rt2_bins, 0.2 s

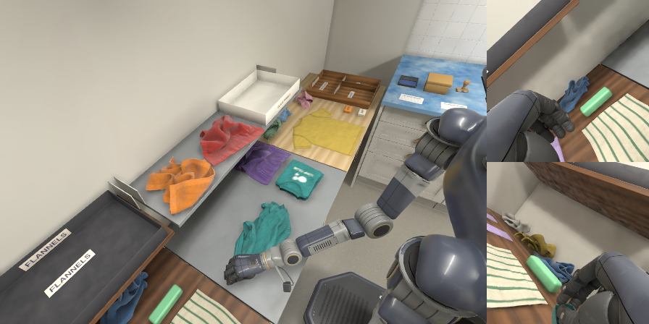R 509 310 73, 46 46 -76, 53 54 65, 0, tips 15 43 122, 21 57 125, 4 56 125, -13 52 122, -27 53 109. L 369 552 252, 26 -5 -96, -95 16 -27, 40, tips 15 -19 124, 21 -74 125, 4 -74 125, -13 -75 122, -28 -77 109. Base. Camera 250 497 978, 43 -56 -71, -84 -54 -8

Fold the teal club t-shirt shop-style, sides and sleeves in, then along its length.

0 128 137 122 128 129 129 255 128 128 128 128 128 128 128 128 128 128 128 128 128 128 128 128 128 128 129 129 128 150 128 128 128 128 128 128 128 128 128 128 128 128 128 128 128 128 128 128
